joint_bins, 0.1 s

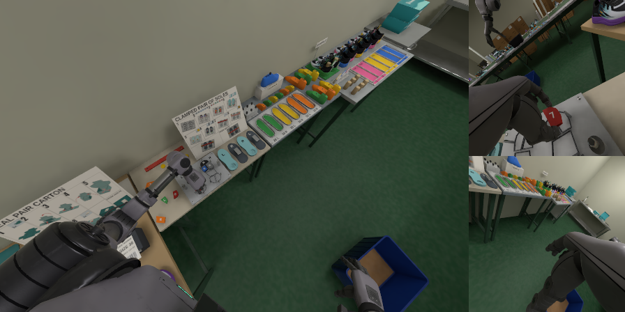R joints -51 58 133 3 -45 56, 296 -373 219, 0 0 -100, 100 0 0, 96, tips 15 -12 123, 26 105 124, 5 106 125, -16 106 122, -40 102 103. L joints -10 26 99 63 -93 -97, 294 319 70, 0 0 -100, 19 98 0, 23, tips 15 -19 125, 23 -70 126, 5 -43 68, -12 -41 60, -27 -38 55. Torso joints 626. Base. Head 32 64. Camera 213 33 918, 37 23 -90, 53 -85 0

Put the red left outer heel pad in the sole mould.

128 127 128 128 128 127 255 128 128 128 128 128 128 128 128 128 128 128 128 128 128 128 129 126 124 126 129 125 21 128 128 128 128 128 128 128 128 128 128 128 128 128 128 128 128 128 128 128 128 128
